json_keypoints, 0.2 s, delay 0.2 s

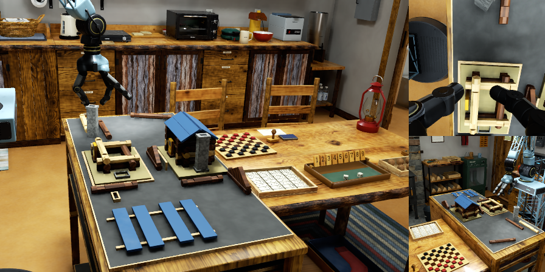R 448 130 1083, 2 -1 -100, 100 1 2, 36, tips 0 -31 176, 30 122 159, 0 29 178, -30 124 157. Camera 226 -1469 1564, 37 86 -36, 93 -37 7
{"arm": {"points": [445.7, 130.8, 1203.2, 419.9, 129.5, 1082.7, 476.0, 129.9, 1083.8], "thumb": [0.0, -30.7, 176.0], "index": [30.3, 122.5, 159.0], "middle": [0.0, 28.7, 177.8], "ring": [-30.3, 124.4, 157.1]}}

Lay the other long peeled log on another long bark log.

{"arm": {"points": [443.5, 233.6, 1195.9, 418.8, 233.2, 1075.1, 475.1, 233.6, 1076.8], "thumb": [0.0, -30.4, 175.9], "index": [30.3, 125.6, 155.9], "middle": [0.0, 28.8, 177.8], "ring": [-30.3, 123.8, 157.4]}}
